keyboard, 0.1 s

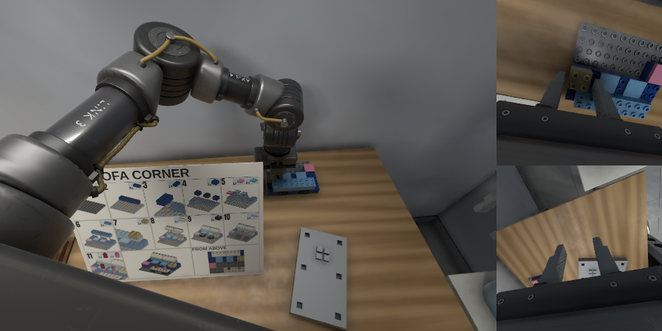R 443 403 189, 0 100 0, -4 0 -100, 42. L 72 592 427, -1 99 12, 100 0 7, 43. Base. Head 15 52. Camera 645, 0 79 62, 100 0 0

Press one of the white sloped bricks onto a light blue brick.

L> d11 r11 s13 e3
